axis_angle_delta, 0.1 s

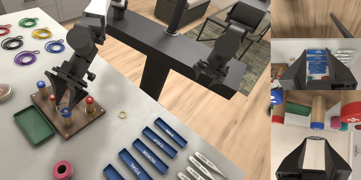R 685 -19 118, 85 14 -51, -16 99 0, 45. L 316 291 162, 23 -2 -97, 4 100 -1, 48. Camera 853 284 574, -60 -28 -75, -56 81 14

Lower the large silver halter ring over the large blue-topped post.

right position: -0.1 0.0 -0.5; rotation: 0.00 0.96 -0.28 0.5; gripper: 3.5
left position: 0.0 0.0 0.0; rotation: 0.23 -0.92 -0.33 0.1
